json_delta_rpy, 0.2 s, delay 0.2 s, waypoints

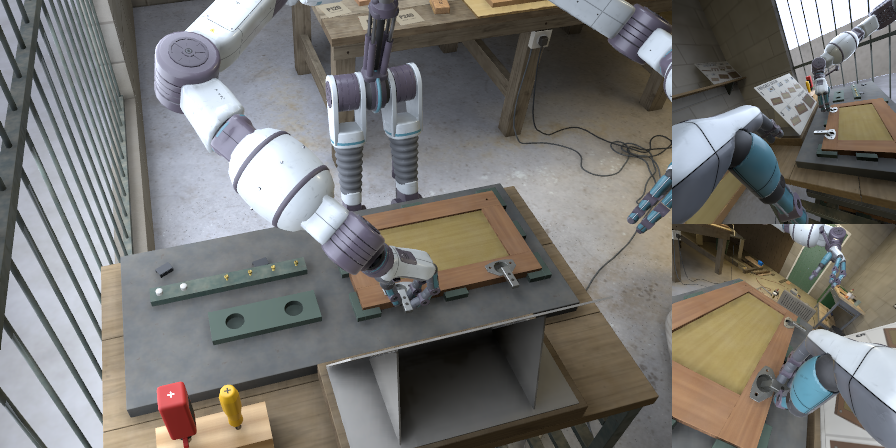R 711 -188 74, -1 2 -100, 3 100 2, 11, tips 22 41 154, 30 72 155, 6 73 154. L 713 318 190, -4 -42 -91, -55 76 -33, 119, tips 21 14 152, 30 -130 154, 6 -130 154. Base. Camera 1407 -522 1078, -67 18 -72, 26 96 0

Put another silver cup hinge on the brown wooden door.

{"right": {"position": {"x": -0.4, "y": 0.5, "z": -0.5}, "rotation": {"roll": 0.0, "pitch": -0.1, "yaw": 0.0}, "grip": 0.00, "thumb": {"thumb_x": 0.5, "thumb_y": 6.5, "thumb_z": -1.5}, "index": {"index_x": 0.0, "index_y": -4.5, "index_z": -1.5}, "middle": {"middle_x": -0.6, "middle_y": -2.9, "middle_z": -1.3}}, "left": {"position": {"x": -0.8, "y": -0.8, "z": 0.2}, "index": {"index_x": 0.1, "index_y": 0.0, "index_z": 0.0}}, "base": {"forward": -0.3, "left": -0.1, "turn_left": 0.0}}
